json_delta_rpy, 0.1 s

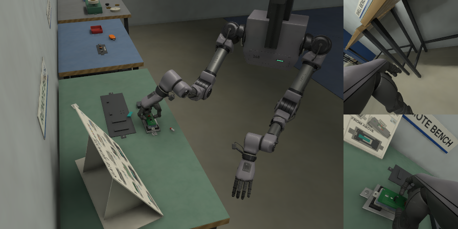R 601 -442 829, 3 0 -100, 54 -84 2, 19, tips 15 22 108, 23 69 110, 5 45 65, -12 42 58, -28 39 52. L 623 26 596, 0 0 -100, -100 -1 0, 96, tips 15 12 123, 26 -105 124, 5 -106 125, -16 -106 122, -40 -102 103. Base. Camera 1644 136 1673, -75 -33 -57, -41 91 0

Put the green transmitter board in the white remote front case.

{"right": {"position": {"x": 0.0, "y": 0.0, "z": -1.6}, "grip": 0.04}}
